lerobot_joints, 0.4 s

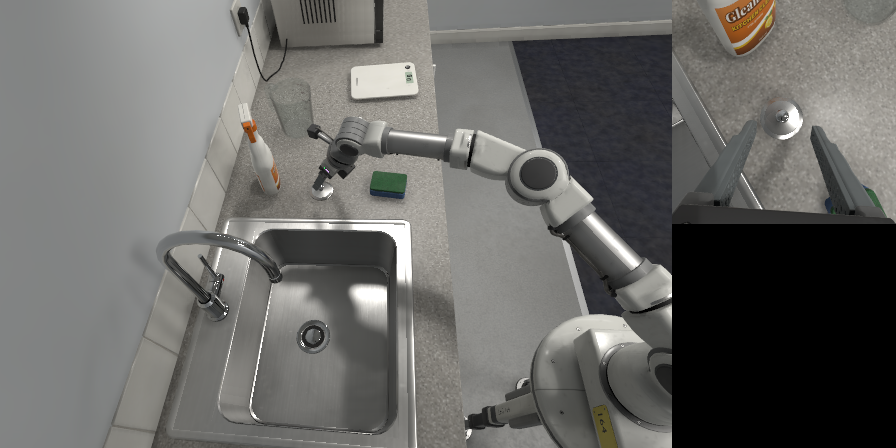R joints 57 72 63 47 -70 58 -155, 642 -468 988, 37 -29 -88, -60 -80 1, 60. Torso joints 311. Camera 489 166 1757, 12 -53 -84, -99 -8 -10
{"j1.pos": 57.1, "j2.pos": 72.2, "j3.pos": 63.0, "j4.pos": 46.9, "j5.pos": -70.1, "j6.pos": 58.1, "j7.pos": -155.4, "grip.pos": 75, "t1.pos": 310.8}

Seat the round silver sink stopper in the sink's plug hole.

{"j1.pos": 51.9, "j2.pos": 79.1, "j3.pos": 61.7, "j4.pos": 35.4, "j5.pos": -69.4, "j6.pos": 56.7, "j7.pos": -161.2, "grip.pos": 51, "t1.pos": 310.8}
